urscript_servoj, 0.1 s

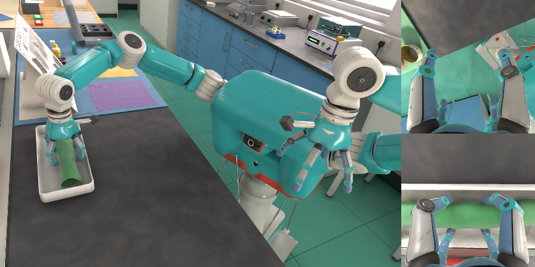R joints 124 65 -115 67 121 -81 -4, 609 -376 29, 1 -1 -100, 93 38 0, 77, tips 0 -45 123, 45 0 123, 0 45 123, -45 0 123. L joints 154 75 -96 104 -43 104 -28, 377 228 241, 0 0 -100, 0 -100 0, 126, tips 0 73 123, 73 0 123, 0 -73 123, -73 0 123. Torso joints 161. Base. Camera 890 309 605, -66 -49 -57, -65 75 12
servoj([2.1644, 1.1316, -2.0121, 1.1768, 2.1202, -1.4104, -0.0624]) # right
rq_move(99) # right
set_thumb([0.000, -0.045, 0.123]) # right
set_index([0.045, 0.000, 0.123]) # right
set_middle([0.000, 0.045, 0.123]) # right
set_ring([-0.045, 0.000, 0.123]) # right
servoj([2.6859, 1.3133, -1.6705, 1.8129, -0.7589, 1.8107, -0.4963]) # left
rq_move(0) # left
set_thumb([0.000, 0.073, 0.123]) # left
set_index([0.073, 0.000, 0.123]) # left
set_middle([0.000, -0.073, 0.123]) # left
set_ring([-0.073, 0.000, 0.123]) # left
set_torso([0.161])
set_base([0.000, 0.000, 0.0000])

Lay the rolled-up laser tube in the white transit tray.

servoj([2.1903, 1.1309, -1.9959, 1.1486, 2.1223, -1.4608, -0.0718]) # right
rq_move(100) # right
set_ring([-0.044, 0.000, 0.123]) # right
set_base([0.000, 0.000, -0.0001])
